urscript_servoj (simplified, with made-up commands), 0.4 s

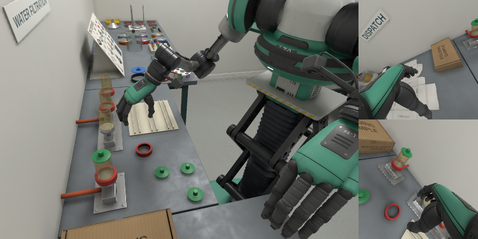R joints 13 30 -16 121 10 -88 29, 472 -229 141, 1 -10 -99, 100 -9 2, 72, tips 15 3 124, 21 90 125, 4 90 126, -13 91 122, -27 89 109. L joints 102 82 -93 130 66 -69 52, 440 270 287, 1 0 -100, -100 0 -1, 96, tips 15 12 123, 21 -106 124, 4 -106 125, -13 -107 122, -28 -104 102. Torso joints 327. Camera 714 330 585, -48 -64 -60, -82 57 3
right: servoj([0.2327, 0.5167, -0.2850, 2.1067, 0.1787, -1.5410, 0.4976])
right: rq_move(63)
right: set_thumb([0.015, 0.003, 0.124])
right: set_index([0.021, 0.090, 0.125])
right: set_middle([0.004, 0.090, 0.126])
right: set_ring([-0.013, 0.091, 0.122])
right: set_little([-0.027, 0.089, 0.109])
left: servoj([1.7716, 1.4374, -1.6215, 2.2689, 1.1460, -1.2064, 0.9110])
left: rq_move(0)
left: set_thumb([0.015, 0.012, 0.123])
left: set_index([0.021, -0.106, 0.124])
left: set_middle([0.004, -0.106, 0.125])
left: set_ring([-0.013, -0.107, 0.122])
left: set_little([-0.028, -0.104, 0.102])
set_torso([0.327])

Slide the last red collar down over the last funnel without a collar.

right: servoj([0.1304, 0.6112, -0.3159, 1.9903, 0.4139, -1.1693, 0.1821])
right: set_index([0.021, 0.089, 0.125])
right: set_little([-0.028, 0.092, 0.108])
